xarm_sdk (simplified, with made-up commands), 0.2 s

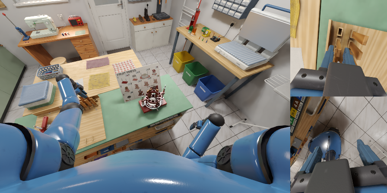R 300 -400 950, 0 0 -100, -34 -94 0, 94. L 586 542 993, 7 -16 -98, -92 -38 0, 28. Base. Camera 101 1 1704, 56 1 -83, 1 -100 0
right.set_servo_cartesian([300.1, -399.7, 949.9, -180.0, 0.2, -20.0])
right.set_gripper_position(850)
left.set_servo_cartesian([586.2, 541.8, 992.7, -180.0, -10.0, -67.5])
left.set_gripper_position(249)
base.move(0.0, 0.0, 0.0)

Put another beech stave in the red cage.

right.set_servo_cartesian([300.0, -399.7, 949.9, -180.0, 0.2, -20.0])
left.set_servo_cartesian([586.5, 541.5, 992.4, -180.0, -10.0, -67.5])
base.move(-0.2, 0.1, 0.0)
